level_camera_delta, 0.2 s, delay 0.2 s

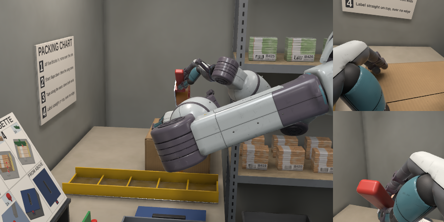R 70 326 1708, -63 66 40, 9 -46 88, 18, tips 23 35 153, 29 72 154, 5 75 155. L 41 498 1572, 1 74 68, 99 9 -12, 119, tips 23 10 152, 30 -130 153, 6 -130 155. Base. Camera 660, 0 25 97, 100 -1 0

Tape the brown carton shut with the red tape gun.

R499503501499500500485t498529490i500491497m502484492 L498507500499500500486t496497500i500500500m499501500 B500500500
